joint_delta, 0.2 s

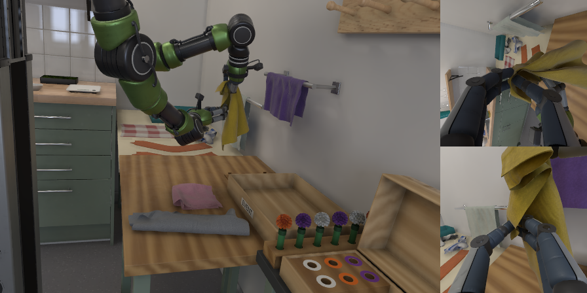R joints -47 18 40 143 -47 -66, 514 268 236, 83 53 18, 54 -84 0, 0, tips 0 -5 146, 12 5 148, -12 4 147. L joints -20 11 103 -25 -112 98, 520 236 336, 10 88 -46, 8 -47 -88, 0, tips 0 6 143, 12 -8 145, -12 -9 145. Torso joints 794. Camera 199 -919 455, 25 93 -28, 97 -23 10

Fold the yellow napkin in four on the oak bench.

R500498504498502502500t500521489i500483492m500485493 Lt500490495i500509496m500509496
